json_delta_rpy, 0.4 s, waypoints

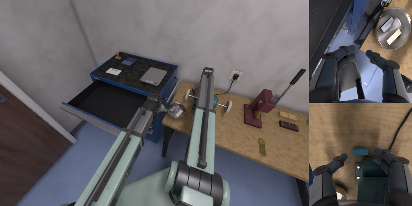R 601 -635 880, 7 -7 -99, -65 -76 0, 62, tips 0 -40 145, 12 39 147, -12 39 147. L 500 -236 922, 23 -26 -94, -28 -94 19, 24, tips 0 21 145, 12 -20 146, -12 -20 146. Camera 34 -28 1621, 62 -22 -75, -34 -94 0

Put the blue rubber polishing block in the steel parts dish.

{"right": {"position": {"x": 0.1, "y": -0.2, "z": -36.5}, "grip": 0.50, "thumb": {"thumb_x": 0.0, "thumb_y": -0.8, "thumb_z": 0.2}, "index": {"index_x": 0.0, "index_y": -0.1, "index_z": 0.0}, "middle": {"middle_x": 0.0, "middle_y": -0.3, "middle_z": 0.0}}, "left": {"position": {"x": 0.0, "y": 0.0, "z": 0.1}, "thumb": {"thumb_x": 0.0, "thumb_y": -0.3, "thumb_z": -0.3}, "index": {"index_x": 0.0, "index_y": -0.8, "index_z": 0.1}, "middle": {"middle_x": 0.0, "middle_y": -0.9, "middle_z": 0.1}}}
